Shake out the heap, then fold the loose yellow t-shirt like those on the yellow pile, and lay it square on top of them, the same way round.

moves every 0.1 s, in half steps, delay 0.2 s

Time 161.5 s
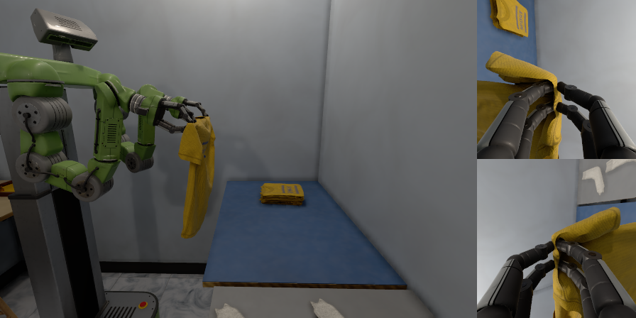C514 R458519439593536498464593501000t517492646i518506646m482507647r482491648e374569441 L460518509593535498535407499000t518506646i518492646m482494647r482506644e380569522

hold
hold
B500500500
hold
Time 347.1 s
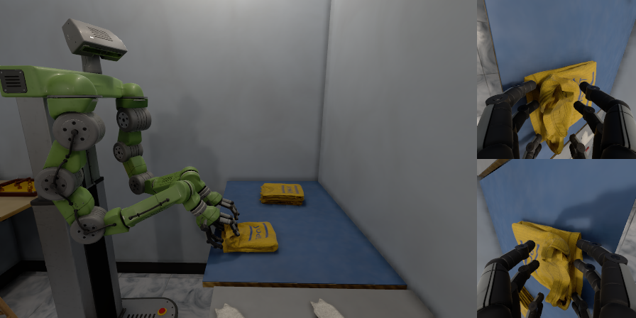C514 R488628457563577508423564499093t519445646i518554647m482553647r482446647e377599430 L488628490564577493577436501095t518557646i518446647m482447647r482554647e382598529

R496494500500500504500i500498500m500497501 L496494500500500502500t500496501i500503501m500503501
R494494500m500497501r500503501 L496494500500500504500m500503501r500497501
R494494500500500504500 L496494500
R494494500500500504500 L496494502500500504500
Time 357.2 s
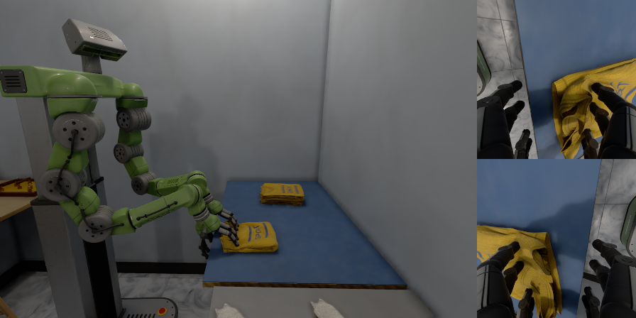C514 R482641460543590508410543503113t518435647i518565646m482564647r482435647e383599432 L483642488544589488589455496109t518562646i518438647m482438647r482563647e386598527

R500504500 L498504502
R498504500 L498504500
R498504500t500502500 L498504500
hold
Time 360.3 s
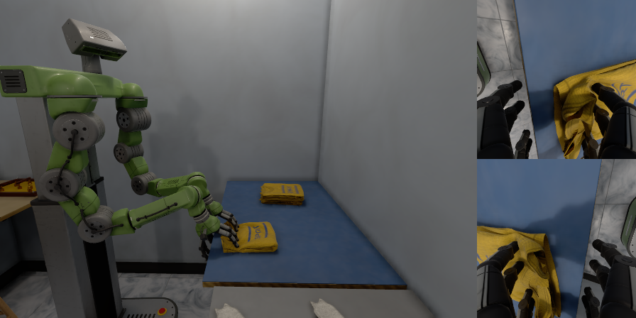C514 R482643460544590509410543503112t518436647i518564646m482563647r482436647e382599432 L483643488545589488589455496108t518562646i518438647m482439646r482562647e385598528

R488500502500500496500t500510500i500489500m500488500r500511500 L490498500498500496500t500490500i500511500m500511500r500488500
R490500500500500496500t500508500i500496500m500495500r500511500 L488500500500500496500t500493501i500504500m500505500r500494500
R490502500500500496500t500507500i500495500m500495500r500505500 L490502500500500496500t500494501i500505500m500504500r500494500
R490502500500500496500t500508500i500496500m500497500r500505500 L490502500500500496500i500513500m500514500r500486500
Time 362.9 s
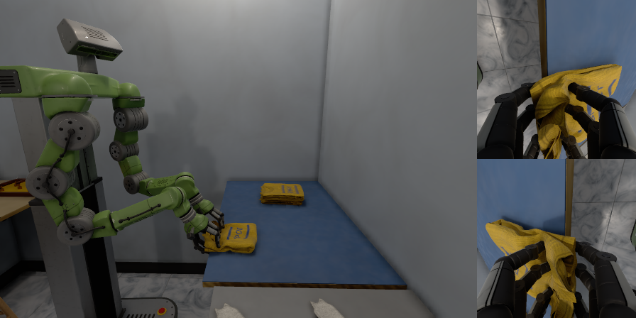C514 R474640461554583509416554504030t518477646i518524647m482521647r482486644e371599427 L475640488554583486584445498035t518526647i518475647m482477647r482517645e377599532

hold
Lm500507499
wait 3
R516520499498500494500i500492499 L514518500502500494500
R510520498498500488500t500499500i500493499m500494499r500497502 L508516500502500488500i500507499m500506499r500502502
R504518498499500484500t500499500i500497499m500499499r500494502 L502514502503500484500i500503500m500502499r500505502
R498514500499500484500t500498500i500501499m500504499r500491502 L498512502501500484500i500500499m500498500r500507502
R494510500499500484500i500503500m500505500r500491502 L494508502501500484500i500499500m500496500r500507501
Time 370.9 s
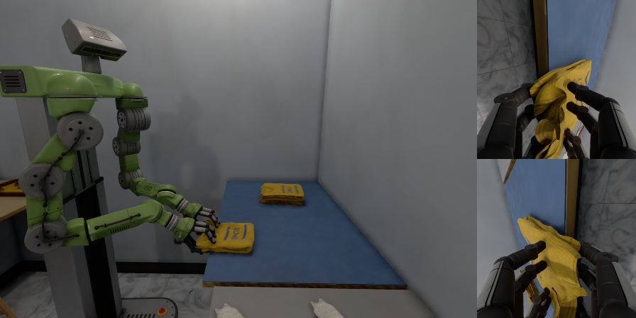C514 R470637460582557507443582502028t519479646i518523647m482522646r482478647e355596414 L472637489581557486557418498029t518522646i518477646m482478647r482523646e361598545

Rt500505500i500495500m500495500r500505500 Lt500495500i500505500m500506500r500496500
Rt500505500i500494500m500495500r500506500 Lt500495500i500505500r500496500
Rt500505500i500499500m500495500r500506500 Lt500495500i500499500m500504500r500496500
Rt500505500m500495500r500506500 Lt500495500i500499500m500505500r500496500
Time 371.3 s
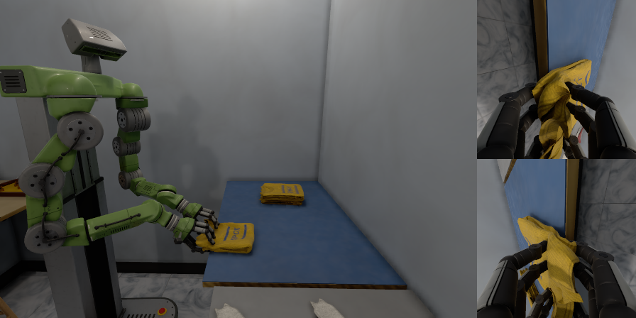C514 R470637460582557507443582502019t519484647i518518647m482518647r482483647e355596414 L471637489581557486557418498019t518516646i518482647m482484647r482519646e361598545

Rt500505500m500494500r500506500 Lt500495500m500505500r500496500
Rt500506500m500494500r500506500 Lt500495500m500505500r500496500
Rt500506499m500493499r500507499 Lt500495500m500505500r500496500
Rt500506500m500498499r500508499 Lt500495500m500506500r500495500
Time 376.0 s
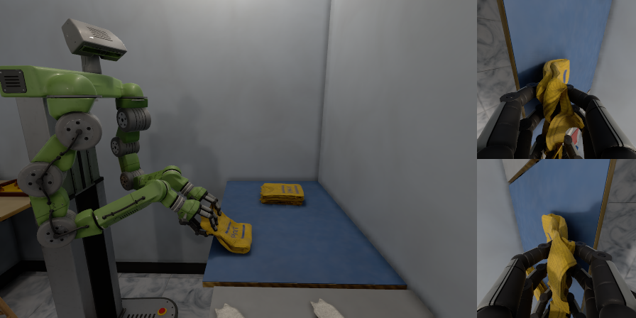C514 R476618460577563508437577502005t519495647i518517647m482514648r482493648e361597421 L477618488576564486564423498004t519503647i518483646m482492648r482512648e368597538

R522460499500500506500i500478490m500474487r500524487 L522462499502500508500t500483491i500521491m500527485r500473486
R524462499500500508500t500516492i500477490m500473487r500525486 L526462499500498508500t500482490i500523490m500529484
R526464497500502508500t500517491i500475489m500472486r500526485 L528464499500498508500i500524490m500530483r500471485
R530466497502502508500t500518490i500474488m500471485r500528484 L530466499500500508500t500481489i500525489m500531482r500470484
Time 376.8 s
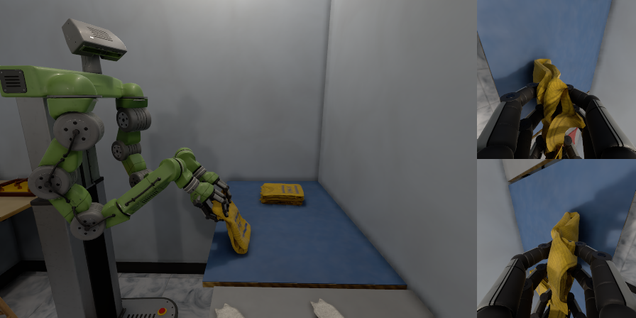C514 R488603459569572508428569503004t519496646i518516646m482514648r482493647e381595431 L489603488568572487572431498003t519503647i518483646m482492648r482512648e385594527

R530468499500500508500t500521487i500468483m500465480r500533479 L530468497500500508500t500477486i500531485m500536477r500465479
R528466499500500508500t500522487i500467483m500464479r500534478 L528466499500500508500t500476485i500532484m500537476r500464478
R526464497500500508500t500523486i500466482m500463478r500535477 L526466499500500508500i500533483m500538475r500463477
R526464499502500508500i500465481m500462477r500535476 L526464499500500508500t500475484i500534482m500539474r500462476
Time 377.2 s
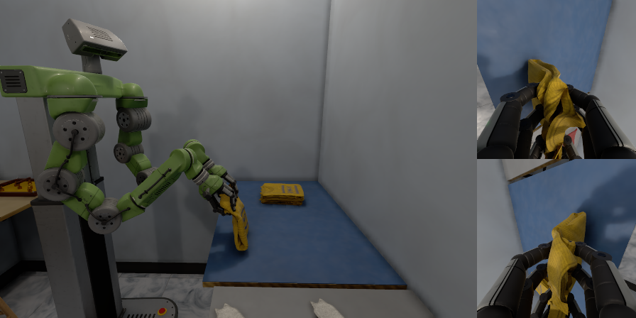C514 R494597459565576508424565502004t519496646i518517646m482514648r482494647e393592435 L496597487564576487576436497003t519502647i518483646m482492648r482511648e396590522

R524462499502500508500t500524485i500464480m500461476r500536475 L526464499500500506500t500474483i500535481m500540472r500461475
R524462499500500508500t500525484i500463479m500460475r500537474 L524462499500500506500i500536480m500541471r500460474
R522462499500500506500i500462478m500459474r500538474 L522462499500500508500t500473482i500537479m500542470r500459473
R522462499500500506500t500526483i500461477m500458473r500539472 L522460501502500508500t500472481i500538478m500543469r500459472
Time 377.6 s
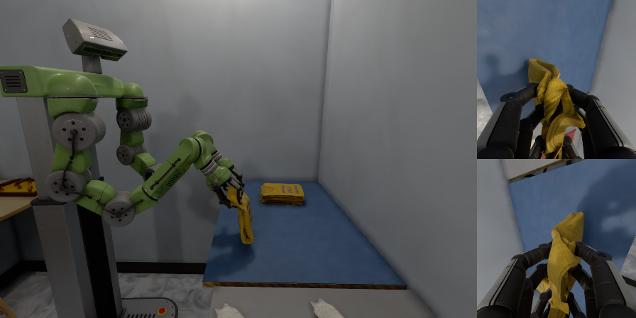C514 R500589458560579509420560503004t518496646i518517646m482514648r482494647e403587437 L501590487560579487580440497003t519502647i518483646m482492648r482511648e406584519

R520462499500502506500i500460476m500457472r500540471 L520460501500500506500i500539477m500544467r500458470
R518462499500502506500t500527482i500459475m500456471r500540470 L518464499500500506500t499471480i500540476m500545466r500457469
R514468498500500506500t500528481i500458474m500455469r500541469 L514468498500500506500t499470479i500541475m500546465r500456468
R510476498i500458473r500542468 L510476500i500541474m500546464
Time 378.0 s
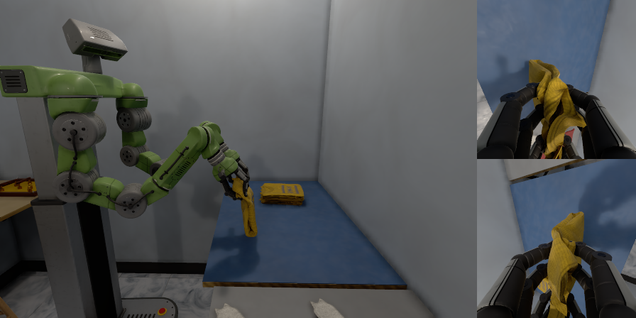C514 R505582458556582508417556503004t518497646i518517646m482514648r482494647e412580439 L506582486555582487583444497003t519502647i518483646m482492648r482511647e415577516

R506482500502500502500 L506482502500498502500
hold
R498494500500500502500 L498496500500500500500
L498498500
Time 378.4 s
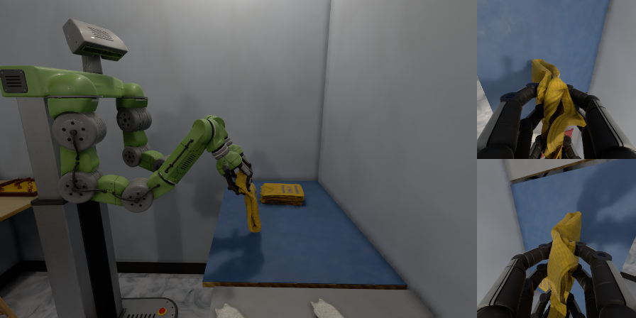C514 R507578458555583509416555503004t518497646i518517646m482514647r482494646e416577439 L508578486553584487584446498003t519502647i518483646m482492648r482511647e418574515

hold
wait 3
L496498502
R496496502
hold
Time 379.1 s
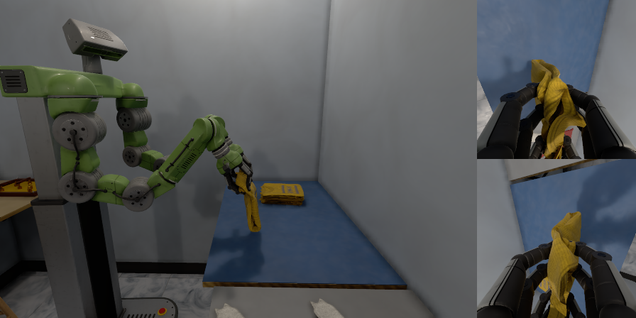C514 R507578458554584509416554503004t518497646i518517646m482514648r482494646e416576439 L508578486553584487584446497003t519502647i518483646m482492648r482511647e418574516

R498498500 L498498500
hold
L498498500
hold
hold
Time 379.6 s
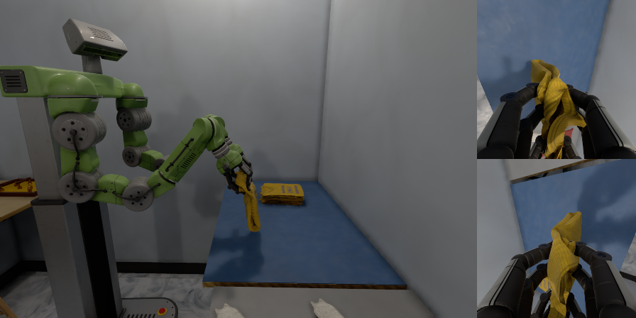C514 R507578458554584509416554503004t518497646i518517646m482514648r482494646e416576440 L508578486553584487584446497003t519502647i518483646m482492648r482511647e418574515

hold
B501502500
B504508500
B510518500
B515528500
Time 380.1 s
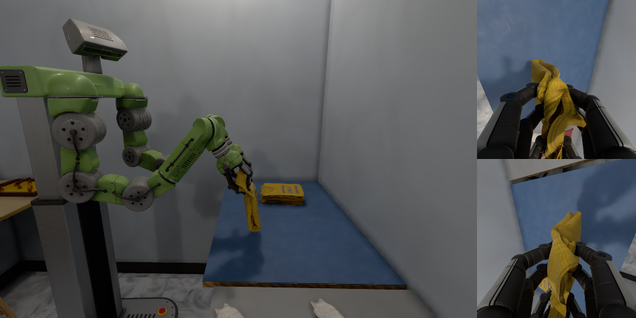C514 R507578458554584509416554503004t518497646i518517646m482514648r482494646e417576441 L508578487553584487584446497003t519502647i518483646m482492648r482511647e419574517

B520537500
B525545500
B529551500
B531555501
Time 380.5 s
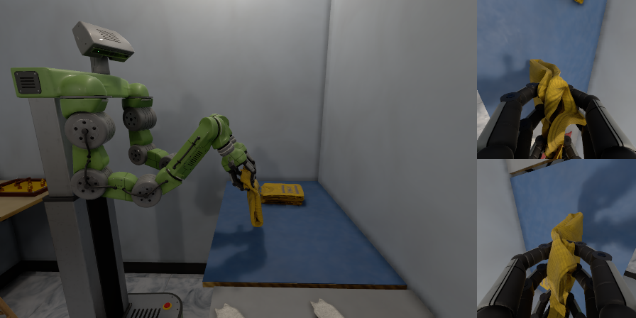C514 R513578471554584509416554503004t518497646i518517646m482514648r482494646e425576456 L515578500553584488584446497003t519502647i518483646m482492648r482511647e426574532

B532558501
B532559500
B532558500
R496498502 B531556500
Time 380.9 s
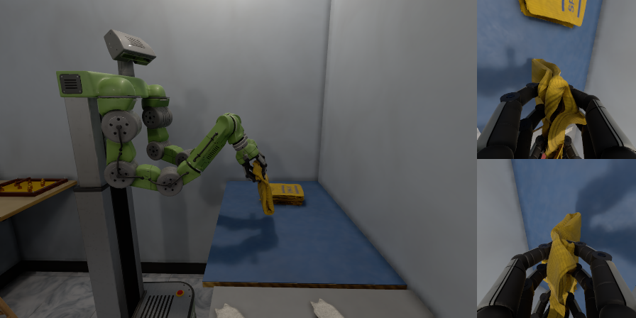C514 R527578496554584509416554503004t518497646i518517646m482514648r482494646e438576480 L528578524553584488584446497003t519502647i518483646m482492648r482511647e439574556

B529552500
B526547500
B522540500
B517531500
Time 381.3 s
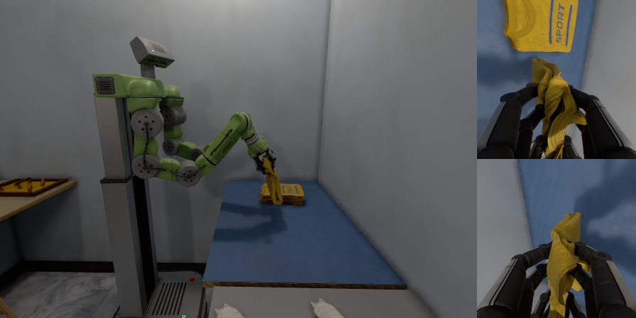C514 R539578520554584509416554503004t518497646i518517646m482514648r482494646e450576503 L540578548553584487584446497003t519502647i518483646m482492648r482511647e451574579

B511521500
B506511501
hold
hold
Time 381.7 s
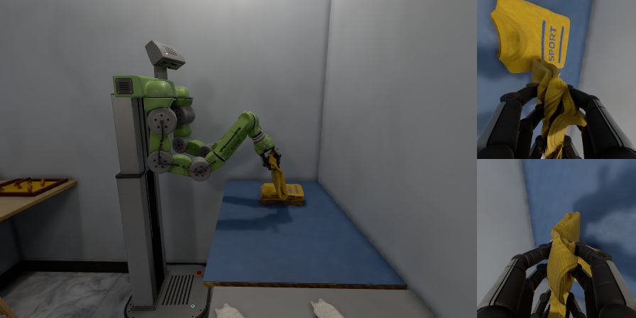C514 R545578532554584508416554503004t518497646i518517646m482514648r482494646e455576513 L547578561553584487584446498003t519502647i518483646m482492648r482511647e456574589

hold
hold
hold
hold
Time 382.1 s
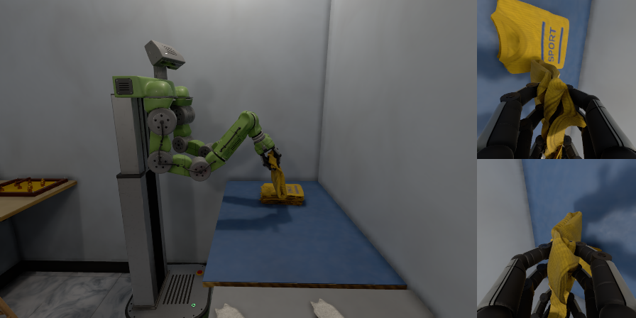C514 R545578531554584509416554503004t518497646i518517646m482514648r482494646e455576513 L546578559554584488584446497003t519502647i518483646m482492648r482511647e456574589

hold
hold
hold
hold
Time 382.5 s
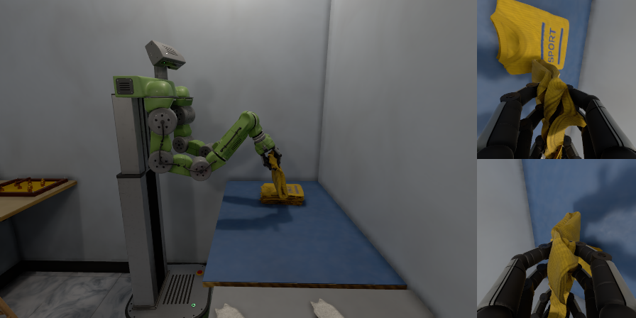C514 R545578532554584509416554503004t518497646i518517646m482514648r482494646e455576513 L547578560553584487584446498003t519502647i518483646m482492648r482511647e457574589

hold
hold
hold
hold
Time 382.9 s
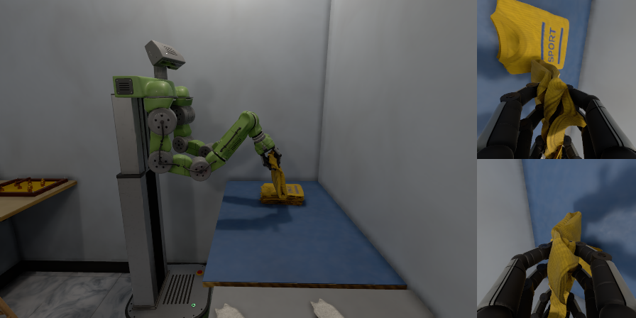C514 R545578532554584509416554503004t518497646i518517646m482514648r482494646e455576513 L546578560553584488584446497003t519502647i518483646m482492648r482511647e457574589

R502498504 L502498506
R506498510 L506496510
R511496518 L513496518
R517494525 L517496525
R523496531 L521496531
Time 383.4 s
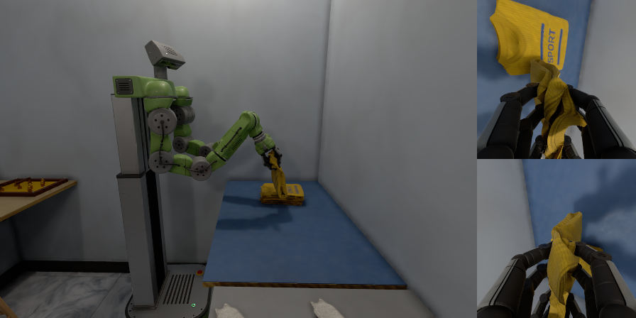C514 R546578533554584509416554503004t518497646i518517646m482514648r482494646e457576514 L548578562553584488584446497003t519502647i518483646m482492648r482511647e458573590

R525496533 L525496533
R527496533 L527494533
R527496531 L527496531
R527496531500500498500 L527496531500500498500
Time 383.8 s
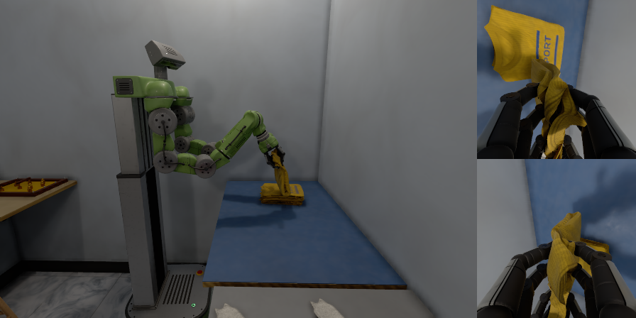C514 R552577540554584509416554503004t518497646i518517646m482514648r482494646e462573517 L553577568553584487584446497003t519502647i518483646m482492648r482511647e461572592

R527496531 L529496531
R529498529 L529496529
R529496529 L529498529
R531498529 L531498529
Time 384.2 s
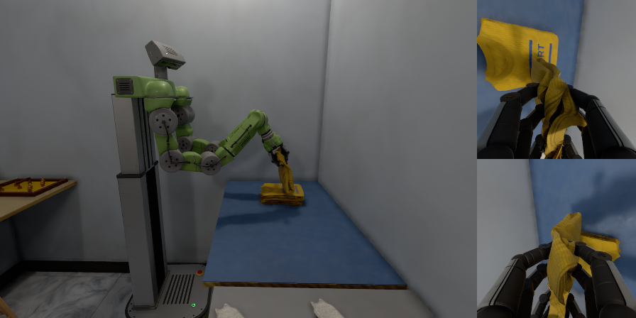C514 R558577546554584508416554503004t518497646i518517646m482514648r482494646e467571521 L560577574554583487584446497003t519502647i518483646m482492648r482511647e466570594

R531498529 L531498529
R531498527 L531498527
R531498525r500541468 L531498527
R531498525 L531498525
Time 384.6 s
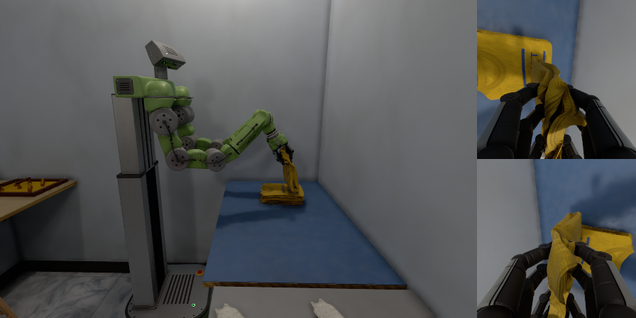C514 R566577552554584508416554503004t518497646i518517646m482514648r482494646e473567525 L567577581554583487584446497003t519502647i518483646m482492648r482511647e471568597

R531498525 L531500525
R533500525 L533500525
R533500523 L533500523
R529500521 L529500521
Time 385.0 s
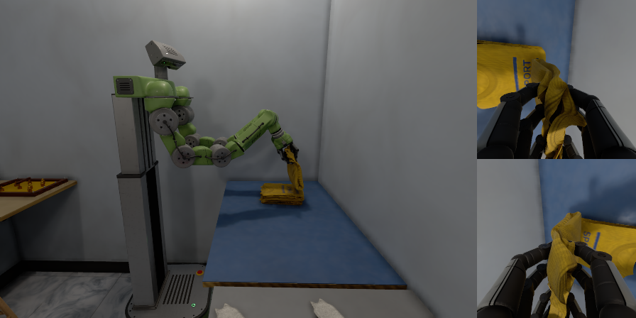C514 R573577558554584508416554503004t518497646i518517646m482514647r482494646e478563528 L574577586554583487584446497003t519502647i518483646m482492648r482511647e476565599

R523500517 L525500517
R518500513 L518498513
R512498508 L512498508
hold
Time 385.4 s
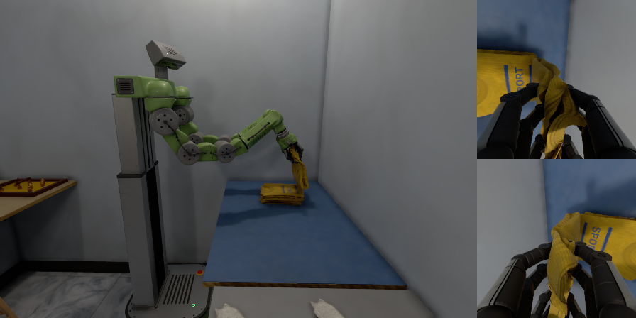C514 R580578562554584508416554503004t518497646i518517646m482514647r482494646e482559531 L581578590554584487584446497003t519502647i518483646m482492648r482511647e480563601

hold
hold
hold
R498498498
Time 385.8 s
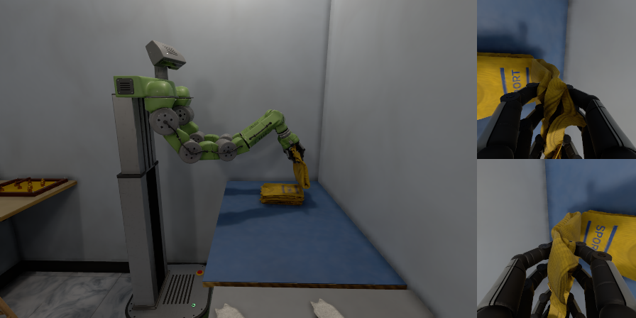C514 R581578563554584509416554503004t518497646i518517646m482514647r482494646e482559531 L582578591554583487584445497003t519502647i518483646m482492648r482511647e480562601

hold
R498498498
hold
hold
R498498498
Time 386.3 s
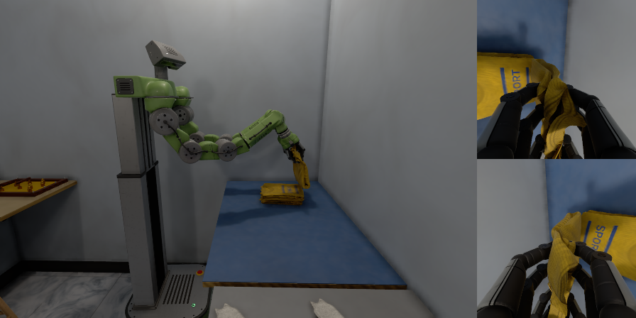C514 R581578563554584509416554503004t518497646i518517646m482514647r482494646e482559531 L582578591554583487584445497003t519502647i518483646m482492648r482511647e480562601

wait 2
R496496498
Re504502500 Le506498500
Re506506502 L498496498e508502500
Re508508502 Le512508498
Re510508504 Le512510498
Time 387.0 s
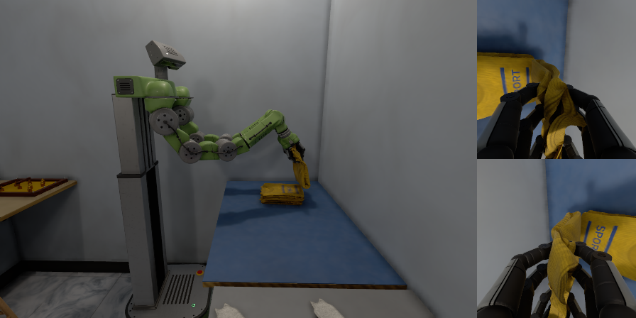C514 R581578563554584509416554503004t518497646i518517646m482514647r482494646e483559531 L582578591554583487584445497003t519502647i518483646m482492648r482511647e481563601

Re510508504 Le512508498
Re508506504 Le510506498
R498496498e506504502 Le508504498
Re506502502 Le508502498
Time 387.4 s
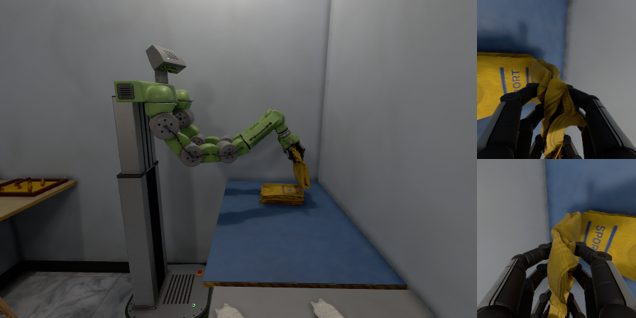C514 R581578563554584509416554503004t518497646i518517646m482514647r482494646e484562531 L582578591554583487584445497003t519502647i518483646m482492648r482511647e482565601

Re506502502 Le508502500
Re504504502 Le506502500
Re504502502 Le506502500
Re502500502 Le506502498
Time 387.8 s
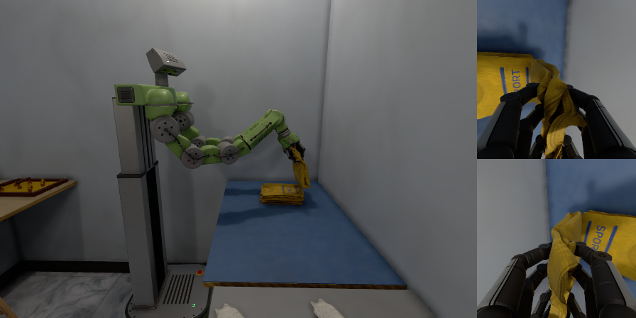C514 R581577563554583509416554503004t518497646i518517646m482514647r482494646e485563532 L582578591554583487584445497003t519502647i518483646m482492648r482511647e483566601

Re502500502 Le506500498
hold
Re502500502 Le504498500
hold
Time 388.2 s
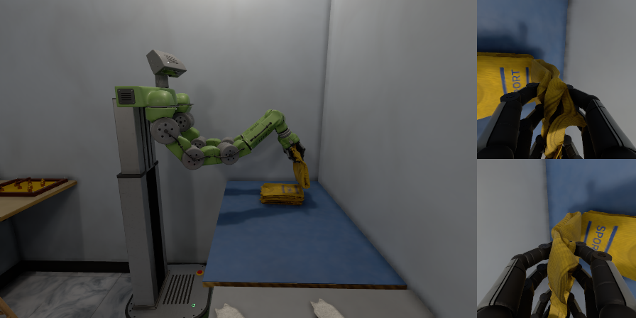C514 R581577563554584509416554503004t518497646i518517646m482514647r482494646e485563532 L582578591554583488584445497003t519502647i518483646m482492648r482511647e483567601

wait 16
R498502498 L498502498
R498508498 L500508498
R498516498500502500500 L502516498500502500500
R498522500500504500500 L502522500500504500500
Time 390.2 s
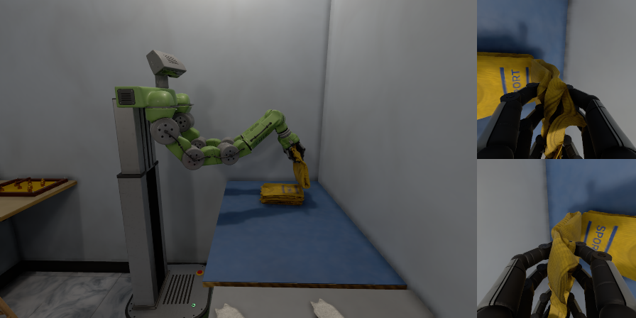C514 R582578563554583509416554503004t518497646i518517646m482514647r482494646e485564532 L583578591554583487584445497003t519502647i518483646m482492648r482511647e483567601

R496528500500504500500 L502526500500504500500
R496532500500504500500 L500530500500504500500
R492532500500504498500 L494530500500504498500
R488528500500502496500 L488530500500502496500
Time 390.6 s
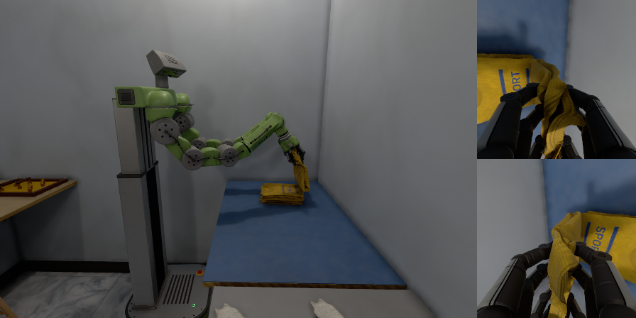C514 R582583563554584507416554505004t518497646i518517646m482514647r482494646e484567532 L584583591553583486584446495003t519502647i518483646m482492648r482511647e483570601

R480524499500502494500 L480522501500500494500
R472520499500502494500 L472518501500500494500
R466518499500500494500 L468516501500500494500
R466516501500500494500 L468516501500500494500
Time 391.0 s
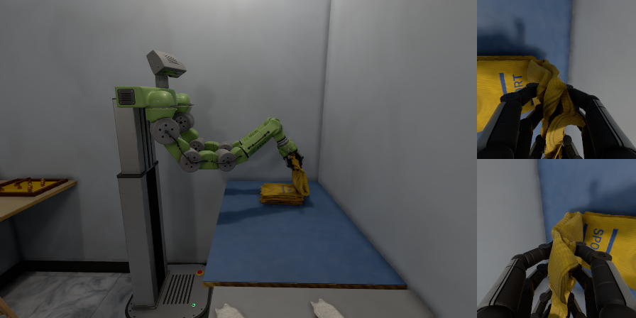C514 R579589563557582506418557506004t518497646i518517646m482514647r482494646e479574531 L581589591556582485582443494003t519502647i518483646m482492648r482511647e477577602

R470516501500500494500 L468518501500500494500
R470518501500500494500 L468520501500500494500
R470520501500500496500 L470518501498500494500
R470520501500500496500 L470518501498500496500
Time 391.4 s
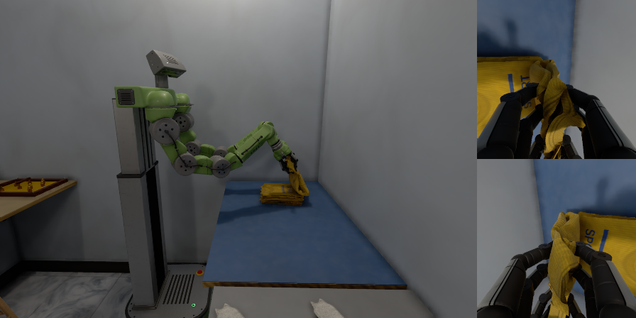C514 R573593564561579506421561506004t518497646i518516646m482514647r482494646e472581530 L575593592559579486579439494003t519502647i518483646m482492648r482511647e470584602

R472518499498500494500 L470520501500500496500
R472520499498500494500 L470520501500498494500
R472520501500498494500 L472520499500498494500
R472520501500498494500 L472522499500500494500
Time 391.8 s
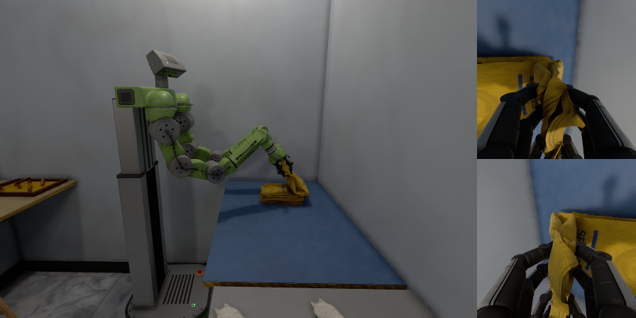C514 R567597564564577506423564505004t518497646i518516646m482514647r482494646e466587529 L569597592563577485577436495003t519502647i518483646m482492648r482511647e462590602

R472522499500500494500 L472522501500500496500
R474522499500500494500 L474522501500500496500
R474524501500500496500 L474524501500500494500
R476524501500500494500 L474524501500500494500
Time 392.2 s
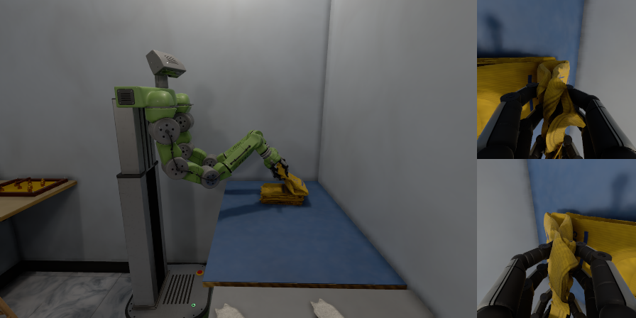C514 R561602564567574506426567505004t518497646i518516646m482514647r482494646e459593527 L563602593566574486574433495003t519502647i518483646m482492648r482511647e454595603

R476526501500498494500 L476524501498498494500
R476526499500498494500 L478526499498498494500
R478528499 L478528499500500496500
R480528501500500496500 L478528499500500496500
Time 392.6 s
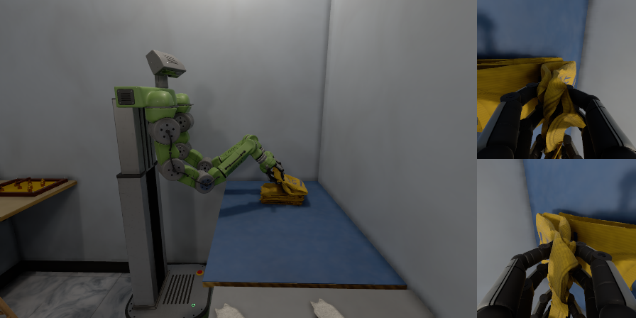C514 R557608565570571507429570504004t518497646i518516646m482514647r482494646e453598524 L558608593569571485571430496003t519502647i518483646m482492648r482511647e446600603

R484528501500500496500 L482528501500498496500
R484530499500500496500 L484530501500498496500
R486526500 L484526499
R488522500500500498500 L486524500500500498500i500541475
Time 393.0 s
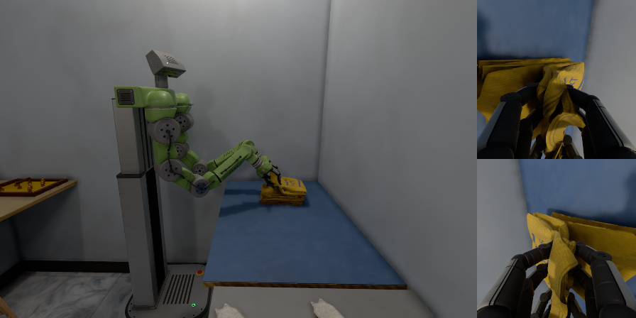C514 R553614565572569507431572504004t518497646i518516646m482514647r482494647e448602522 L555614593571569486569428497003t519502647i518484646m482492648r482511647e439604603

R490518500500500498500 L490518500500500498500
R494512500 L494512500m500546465
R496506500 L496506500
hold
